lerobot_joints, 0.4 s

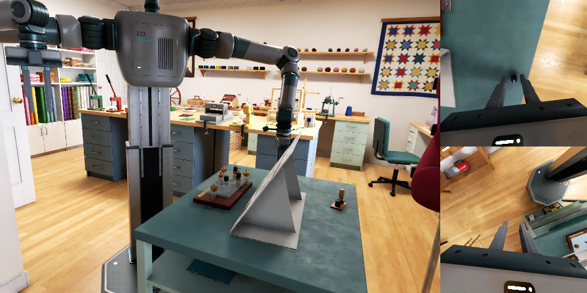R joints 70 76 -67 136 -91 95 -133, 403 -378 337, 0 0 -100, -20 98 0, 33. L joints 54 87 -111 110 -120 40 -77, 285 563 29, 0 0 -100, -90 43 0, 38. Torso joints 925. Base. Camera 1350 -190 442, -90 37 -24, 37 93 4
{"right_j1.pos": 69.7, "right_j2.pos": 76.0, "right_j3.pos": -67.5, "right_j4.pos": 135.9, "right_j5.pos": -91.4, "right_j6.pos": 95.4, "right_j7.pos": -132.8, "right_grip.pos": 25, "left_j1.pos": 53.9, "left_j2.pos": 86.7, "left_j3.pos": -110.6, "left_j4.pos": 110.2, "left_j5.pos": -120.3, "left_j6.pos": 39.5, "left_j7.pos": -76.9, "left_grip.pos": 30, "t1.pos": 925.1, "forward.pos": 0.0, "left.pos": 0.0, "turn_left.pos": 0.0}

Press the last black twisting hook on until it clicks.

{"right_j1.pos": 69.7, "right_j2.pos": 76.1, "right_j3.pos": -67.5, "right_j4.pos": 136.0, "right_j5.pos": -91.4, "right_j6.pos": 95.4, "right_j7.pos": -132.7, "right_grip.pos": 25, "left_j1.pos": 52.6, "left_j2.pos": 85.2, "left_j3.pos": -111.0, "left_j4.pos": 108.5, "left_j5.pos": -121.4, "left_j6.pos": 37.9, "left_j7.pos": -75.7, "left_grip.pos": 30, "t1.pos": 925.1, "forward.pos": 0.0, "left.pos": 0.0, "turn_left.pos": 0.0}
